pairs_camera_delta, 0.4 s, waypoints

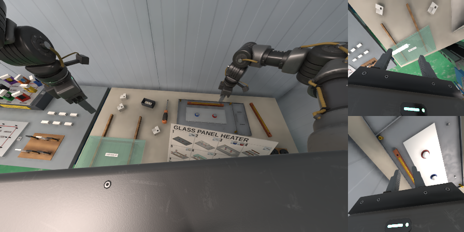R 302 -116 738, 0 49 87, -36 81 -46, 32. L -324 -47 433, 0 49 87, 67 65 -37, 70. Base. Camera 1551, 0 -49 -87

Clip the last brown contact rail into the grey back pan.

R: position x=+120 y=+37 z=-13 rotation rx=-0.2 ry=+12.9 rz=+22.7 | L: position x=+0 y=+0 z=+0
